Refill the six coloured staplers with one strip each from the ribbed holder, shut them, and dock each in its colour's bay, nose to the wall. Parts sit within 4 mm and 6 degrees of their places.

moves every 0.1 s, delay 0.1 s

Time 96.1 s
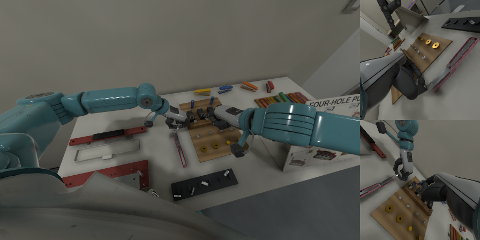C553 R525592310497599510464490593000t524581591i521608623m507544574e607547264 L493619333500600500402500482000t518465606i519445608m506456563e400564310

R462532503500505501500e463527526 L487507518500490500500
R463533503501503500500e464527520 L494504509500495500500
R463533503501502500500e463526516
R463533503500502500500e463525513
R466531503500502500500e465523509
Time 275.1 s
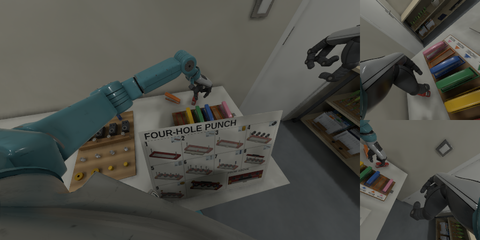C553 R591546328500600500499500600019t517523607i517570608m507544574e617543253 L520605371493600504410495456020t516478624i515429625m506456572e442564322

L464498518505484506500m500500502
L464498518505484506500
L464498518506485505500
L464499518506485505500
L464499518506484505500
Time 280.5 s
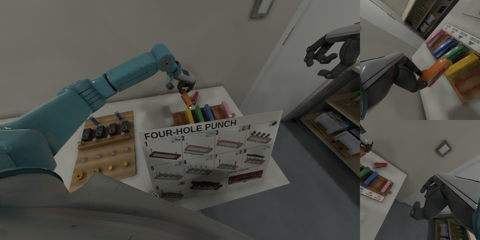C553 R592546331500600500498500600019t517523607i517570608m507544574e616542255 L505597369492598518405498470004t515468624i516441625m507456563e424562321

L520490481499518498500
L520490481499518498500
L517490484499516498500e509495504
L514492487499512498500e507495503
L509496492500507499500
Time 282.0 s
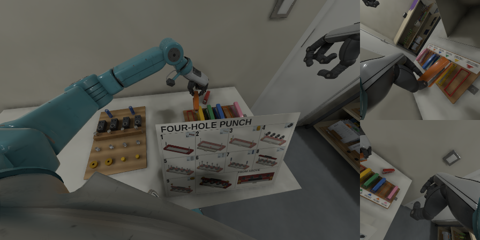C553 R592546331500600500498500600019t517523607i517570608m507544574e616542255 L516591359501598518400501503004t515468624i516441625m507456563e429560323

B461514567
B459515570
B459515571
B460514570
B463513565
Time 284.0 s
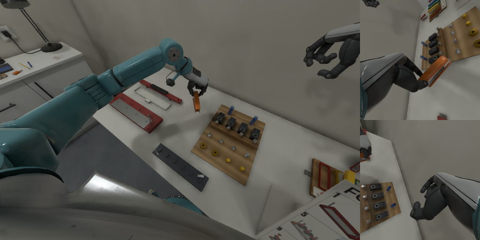C553 R592546331500600500498500600019t517523607i517570608m507544574e615542255 L516591359501598518400501503005t516467624i516441625m507455562e429560323

B533516561
B528514552
B523511541
B516508529
B508504515
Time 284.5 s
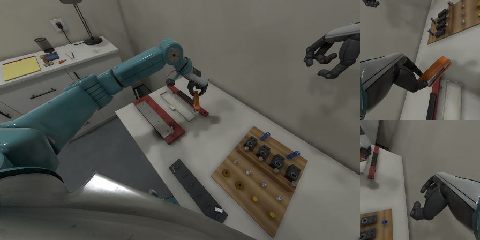C553 R592546331500600500498500600019t517523607i517570608m507544574e616542254 L517592359502598518400501503005t516467624i516441625m507455562e430560322

hold
hold
hold
hold
hold
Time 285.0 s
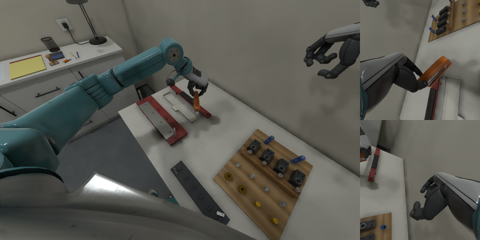C553 R592546331500600500498500600019t517523607i517570608m507544574e616542255 L517591359501598518400501503005t516467624i516441625m507455562e430560323

hold
hold
R500503501e499505502 L500503500e502507499
R500511501e498517506 L500511500e504520499
R500520501e498528509 L501519500499500500500e506532500
R500524501499500500500e498532510 L500523501e506537501
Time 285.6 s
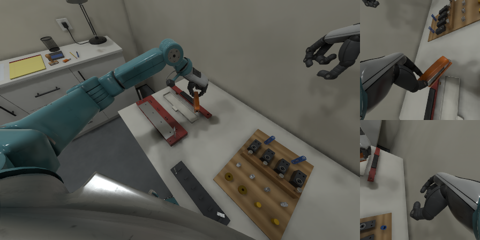C553 R592547330500600500498500600019t517523607i517570608m507544574e615547256 L516592358501598518400501503005t516467624i516441625m507455562e431565322

R500521501e499530510 L500521501e505535502
R500514499500500500500e499524509 L500515500e504528502
R499505498e498515507 L500505499501500500500e503517501
Le502506499
hold
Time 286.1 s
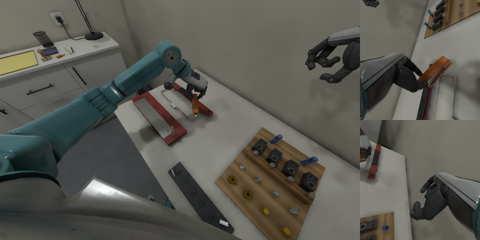C553 R590546326500600500498500600019t517523607i517570608m507544574e613548256 L515591354502598519400501503005t516467624i516441625m507455562e431568318

R500500500
R501501501500500500500
Rt500499500i500501500
Rt500498500i500502500 L503500496500503500500
R500501499 L508500492500508499500
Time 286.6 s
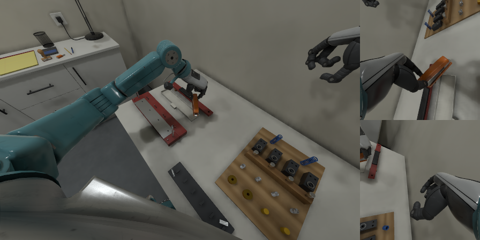C553 R590546326500600500498500600020t517523607i517571608m507544574e613548256 L515591354501598519400501503005t516467624i516441625m507455562e432569318

R496507500499498502500 L513499487500512499500
R492516502497495504500e503503496 L517499483501516498500
R486527503495493508500e502508495 L519500481501518498500
R482536504494491511500 L519501481501518498500
R479541505493490512500 L519502482502518498500
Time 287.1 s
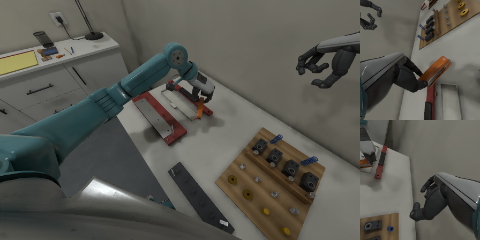C553 R585555327492599494490505599022t517521607i517572608m507544574e613553255 L524591346509598518405503530005t516467624i516441625m507455562e438569318

R479542505493489512500 L519504482502518498500
R479541505494489513500 L519506481502518498500
R479542504495490513500 L520509481503518498500
R479542504495490513500 L519512481503517498500
R479542504495490514500 L519514481503517499500
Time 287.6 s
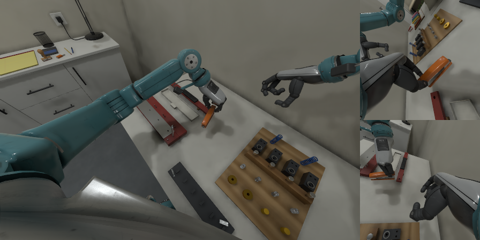C553 R573577329472594479468511594022t517521607i517572608m507544574e607565255 L534595336519596519420504560005t516467624i516441625m507455562e447571317

R479541504496490514500 L519515481504518498500
R479542504497491514500 L519515481505517498500
R479542504497491514500 L516516483504515498500
R479542504497491515500 L512517487503512499500
R479541504497492514500 L507516493
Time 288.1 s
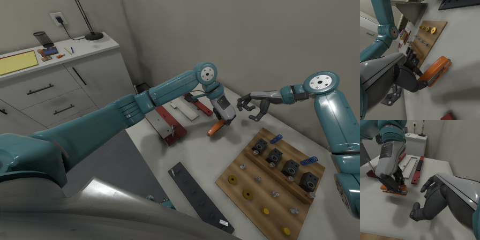C553 R561599331453581465449507586022t517521607i517572608m507544574e596576259 L544603326528594518442501582005t516467624i516441625m507455562e456573314

R478540502498494513500 L503514497501502500500
R480534497499496509500 L501513500
R482527493499497504500 L501513501
R485520492500499501500 L501508501
R488516492
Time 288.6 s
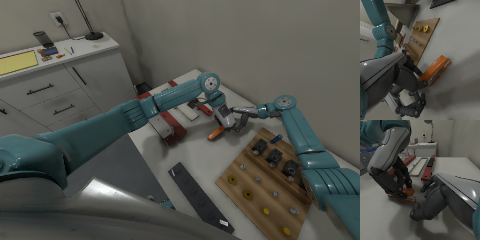C553 R550617329443571458440500580022t517521607i517572608m507544574e587582260 L546610325528594519445500584005t515467624i516441625m507455562e457575313

R493509494 L500501500
R497504497
hold
R500501500
hold
Ri499500500
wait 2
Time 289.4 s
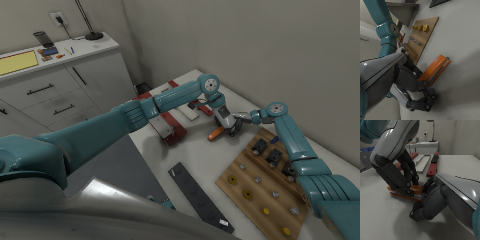C553 R547621327443571459441500581022t517521607i517572608m507544574e587584258 L546611325528594519445500584005t515467624i516441625m507455562e457575313

R499502499t500505500i500496500
Ri500495500
R499503499
Ri501495500
Rt500502500i501495500
R500502499t500502500
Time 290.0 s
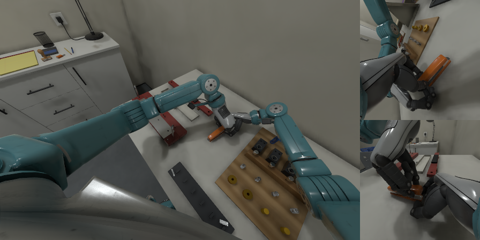C553 R547621327443571459441500581013t518526606i518565607m507544574e586584258 L546611325528594519445500584005t515467624i516441625m507455562e457575313

Rt499503500i500496500
Rt499503500i500496500
Rt499499500i500498501
Rt499502499i500498499
Rt500507497i501495497m500500497
Rt500510496i501492495 L500500500
Rm500500497 L499494499498500502500
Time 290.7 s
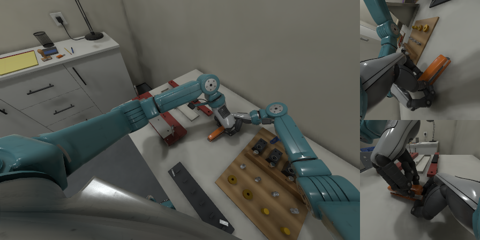C553 R547621327443571459441500581009t518529606i518562607m507544572e587585258 L546611325528594519445500584005t515467624i516441625m507455562e457575313

Rt501510497i502490496m500500497 L498487499496500505500
Rt501509496m500500497 L496483497495499507500
Rm500500497 L494481496495499507500
L492483495495499507500
Rm500500497 L491484494495499508500
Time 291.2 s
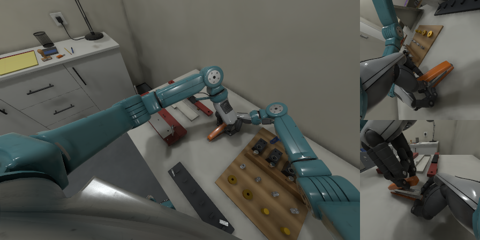C553 R547621327443571459441500581008t519530607i518562608m507544568e587585258 L543603323519598512444501583005t515467624i516441626m507455562e460570315

L490486493495500508500
Rt499509496m500500497 L489488492495500507500
L486489491495499507500
L484491490495499508500
Rm500501499 L482494488496500506500
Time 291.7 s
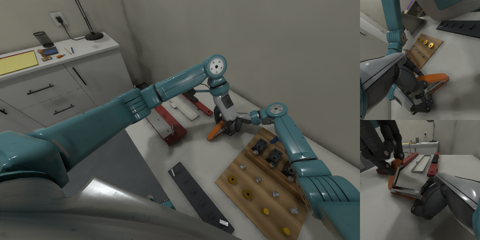C553 R547621327443571459441500581008t519530607i519562608m507544564e586585258 L536596319505600503443500582005t515467624i516441626m507455562e459567317

L481497487497500504500e484503503
L480501486e478503504
L480504486e477506502
L480508486e478510499
L481512487
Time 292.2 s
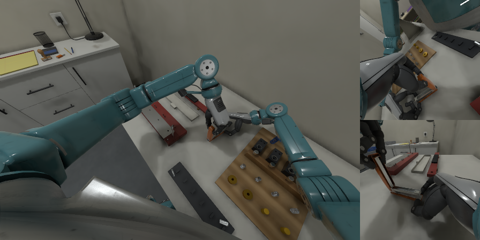C553 R547621327443571459441500581009t519530607i518562608m507545563e587585258 L526596311500600500443500582005t515467624i516441625m507455562e448570318

L483515488
L485518490
L487520491
L489522493
L493521495
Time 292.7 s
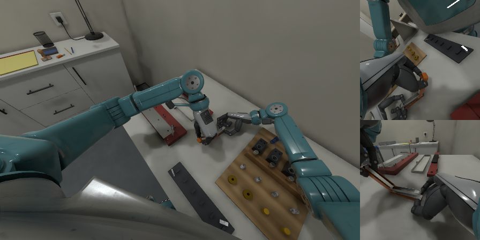C553 R547621327443571459441500581009t519530607i518562608m507545563e587585258 L517605305500600500443500582005t515467624i516441626m507455562e439576314

L495520497
L497518498
L498515499
L499509500
hold
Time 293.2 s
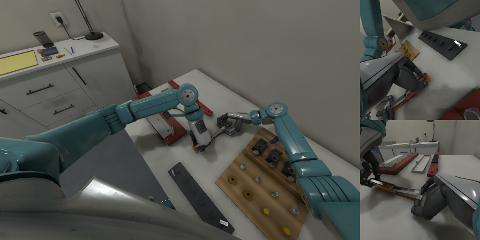C553 R547621327443571459441500581009t519530607i518562608m507545563e587585258 L515614304500600500443500582004t515467624i516441626m507455562e436580312

hold
R500501500t500505498i501494498 L500500500t501491497i501509497
R500500500t499500500i500499500 L500499500t501500500i500501500
R500499500t500499500i500501500 Lt500501500i500499500
R501498501t500498500i500502500 L500497500t500501500i500499500
R506492505t500497500i500502500 L500489500t500502500i500498500
R511482508501499500500t500497500i500503500 L500480500t500502500i500498500
R508468506505498499500t499497500i499504500m500499503 L500470497t500508500i500491500m500501504
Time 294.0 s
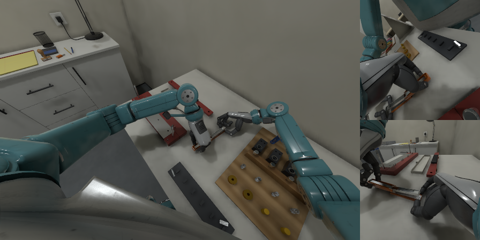C553 R548618328443571459441500581013t518527607i518565608m507545563e587582260 L515611304500600500443500582009t515470624i515438626m507455562e437578313

R502457502509496498500m500499507 L499462493i500491500
R494450496513495497500m500498507 L497457488m500501508
R488448492515494497500m500500506 L495456483m499501507
R485449490515493496500m500500504 L495456480m499500506
R485449489515493496500m500500503 L495457479m500500502
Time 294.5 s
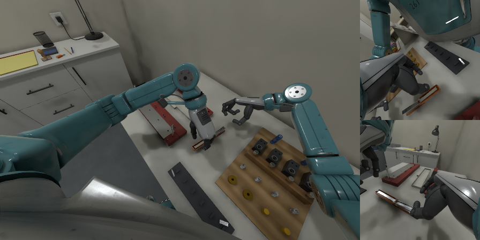C553 R547594327451582471434486574016t518525607i518568608m507543571e593579258 L513589298500600500443500582020t515477624i515429626m506457571e439570318

R485448490515492495500 L495457479m500500502
R485449490514492495500 L494457479
R484449490514492495500 L494457479
R484449489514492494500 L495459480
R485449489514492494500 L496466484
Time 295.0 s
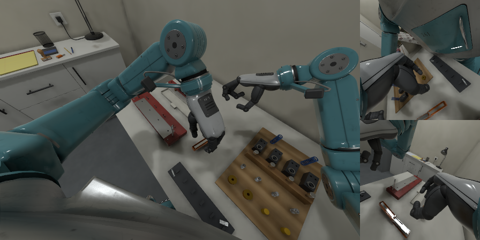C553 R539566322463592489422475558016t518525607i518568608m507543574e595570264 L510566286500600500443500582020t515478624i516428626m506457574e446559322

R485451490513492494500 L497476488
R487459492510493495500 L498487494
R491470494507495496500
R495485497504497498500
R498495499
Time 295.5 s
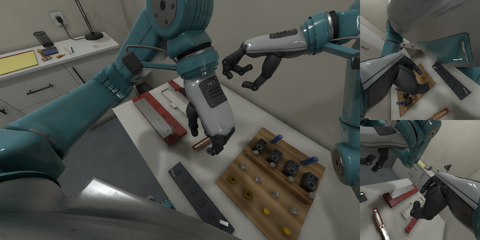C553 R533545318473596504414474543016t518525607i518568608m507543574e594559271 L509557282500600500443500582020t515478624i516428626m506457574e448555323

hold
R501500500500500500500
hold
B498503495
B496509487
R499500500 B494515479
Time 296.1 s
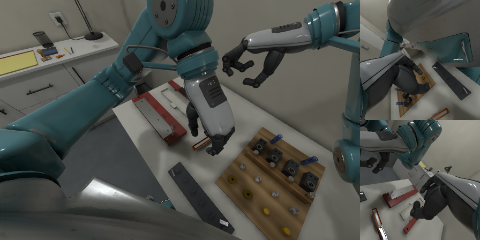C553 R533545318473596504413474542016t518525607i518568608m507543574e593559270 L509557282500600500443500582020t515478624i516428626m506457574e448555324

B491521471
B489526462
B487532454
B486537447
B484541441
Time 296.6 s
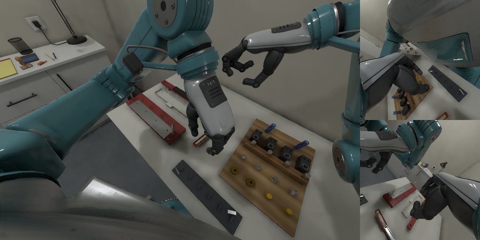C553 R533545318473596504413474542016t518525607i518568608m507543574e592559268 L509557282500600500443500582020t515478624i516428626m506457574e448555324

B483545436
B482549431
B481552427
B480553425
B480555423
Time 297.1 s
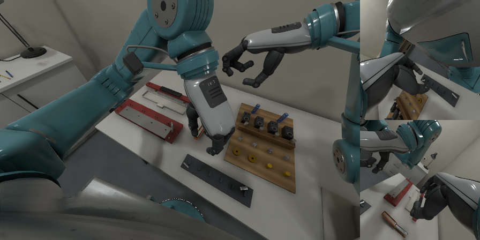C553 R533545318473596504413474542016t518525607i518568608m507543574e592559267 L509557282500600500443500582020t515478624i516428626m506457574e448555324

B480556421
B480556421
B480555422
B481553424
B481551427
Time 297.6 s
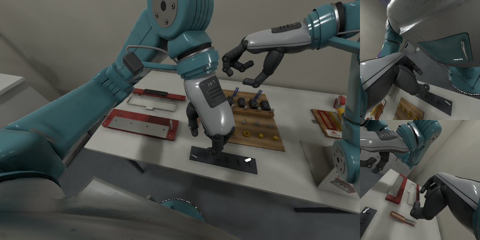C553 R533545318473596504413474543016t518525607i518568608m507543574e592559268 L509557282500600500443500582020t515478624i516428626m506457574e448555325

B482549430
B483546435
B484542441
B485537447
B487532454
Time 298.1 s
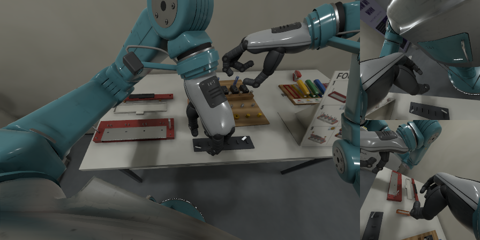C553 R533545318473596504413474543016t518525607i518568608m507543574e593559268 L509557282500600500443500582020t515478624i516428626m506457574e448555324

B489526461
B492521469
B494515478
B496509486
B498504494
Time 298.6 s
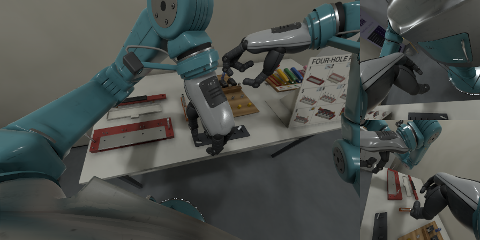C553 R533545318473596504413474543016t518525607i518568608m507543574e594559270 L509557282500600500443500582020t515478624i516428626m506457574e448555324

hold
hold
R497510498502498499500t500503500i500497500
R494521495505497497500t500502499i500498499
R490534494508495495500t500505498i500495498m500500499
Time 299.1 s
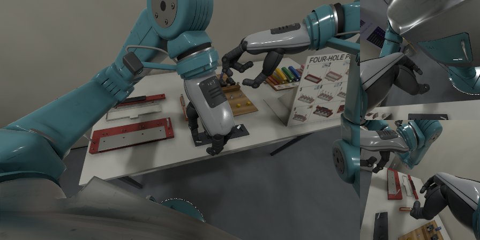C553 R532548318474596505412474540014t518526607i518567608m507543574e594562269 L509557282500600500443500582020t515478624i516428626m506457574e448555323

R487542492510493493500t500502500i500499500m500501501
R486546491511493492500t500502499i501497499m500501500
R486547491511493492500t500499501i500500501m500500501
R487547490510493492500t500501500i500498500
R486547490510492492500t500500501i500501501
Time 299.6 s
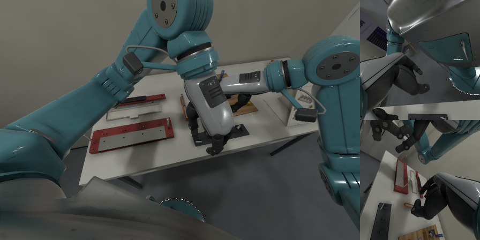C553 R525571314485597522405480525010t518529606i518564607m507544574e593576261 L509557282500600500443500582020t515478624i516428626m506457574e448555323

R486547491510492491500i500501500
R486547491510493491500
R486547491509493491500
R487545491509494491500
R490535493507495493500
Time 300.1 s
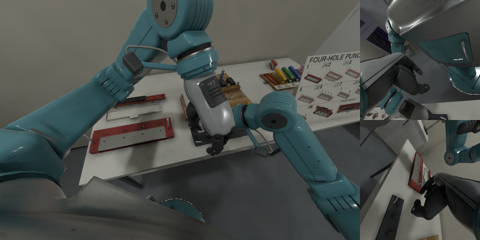C553 R518597310497593538401493509010t518529607i518565608m507543574e591587251 L509557282500600500443500582020t515478624i516428626m506457574e448555323

R493524495505496495500
R496514497503498497500
R499507498
hold
hold
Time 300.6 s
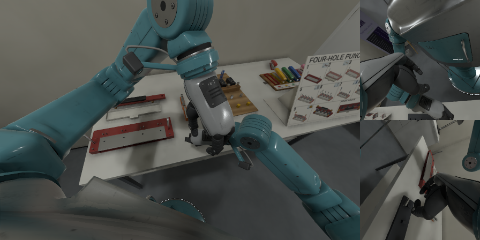C553 R516606308502590544400500504010t518529607i518565608m507543574e591589248 L509557282500600500443500582020t515478624i516428626m506457574e448555323

hold
Lt500493501i503493500
Lt502485497i503490501
Lt502481495i503490501
Lt503482494i503490500
Lt503483492i502490499
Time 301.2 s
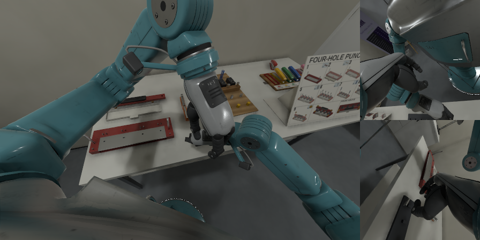C553 R516606308502590544400500504010t518529607i518565608m507543574e591589248 L509557282500600500443500582009t517462621i519418627m506457574e448555323

Lt503483491i501490499
Lt503484490i500493499
Lt503485489i500495500
Lt503487489
Lt503490491i501497500
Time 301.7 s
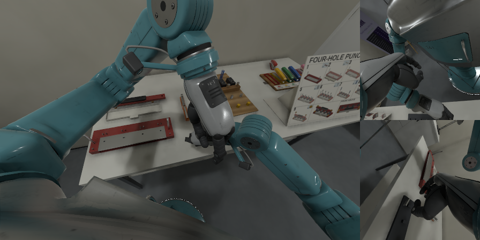C553 R516606308502590544400500504010t518529607i518565608m507543574e591589248 L509557282500600500443500582000t522437607i520405626m506457574e448555323

Lt502491492i501496500
Lt502491491
R500501501t499497500i499503500 L500499500t502490490i500496499
R501508504500500499500t499493501i499507500 L502493503500497500500t502491491i500495499
R502516507i499506500 L503485506500493500500t501494493
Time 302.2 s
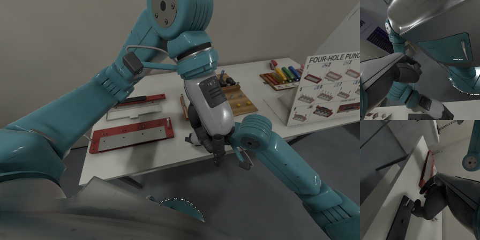C553 R516606308502590544400500504012t517528607i517567608m507543574e590590248 L509556282500600500442500582000t526422593i521399625m506457574e448554324

R503522509500501500500t500496499 L505476509500489499500i500496499
R503524509500502500500t500499499 L507468511501486499500i500497499
R502520506 L508465512501485499500
R500513502 L508465512501484499500
R500507500 L508466512500484499500
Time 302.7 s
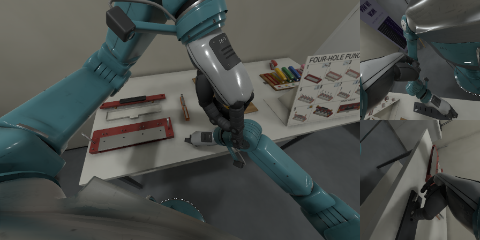C553 R517617312503590543400500506020t517523606i517571608m507543574e589592246 L513541288501600501425501566000t526419590i521391623m506457574e449540326

L507467512500485499500
L506473510500488499500
L504480507501491499500
L502490503
L501497501
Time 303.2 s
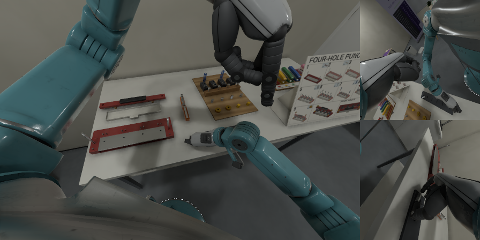C553 R517618312503590544400500506020t517523606i517571608m507543574e589592245 L516527293502600502412501548000t526419590i521391623m506457574e450529326

hold
hold
Rt500503500i500497500
Rt501505500i501495500
Ri501495500
Ri500495500
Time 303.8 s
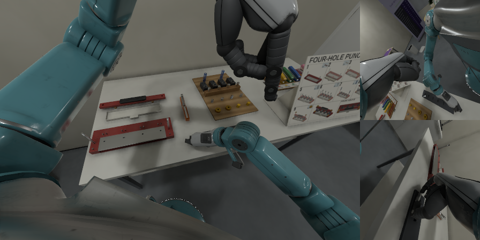C553 R517618312503590544400500506014t517527607i517568608m507543574e589592245 L516527293503600502412501548000t526419590i521391623m506457574e450529326

Ri499500500
Rt500502500i500501500
Rt499499499i500498499
Rt500500499i501495499m500500497
R500499500t500499499i501496499
